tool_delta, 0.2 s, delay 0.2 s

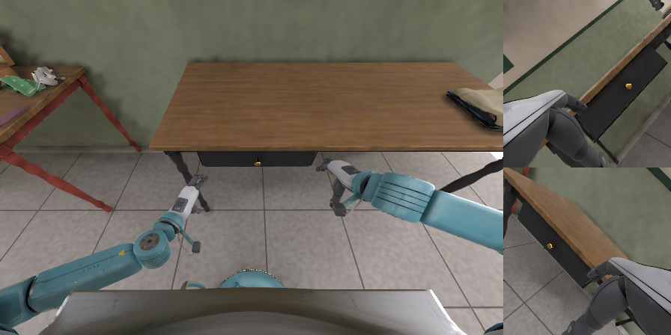R 226 445 246, -1 99 10, -10 -10 99, 96, tips 15 -12 123, 21 106 124, 4 106 125. L -175 535 259, 12 82 56, -17 57 -80, 96, tips 15 12 123, 21 -106 124, 4 -106 126. Base. Head 0 55. Camera 1291, 0 82 57, 100 0 0

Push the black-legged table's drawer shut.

done
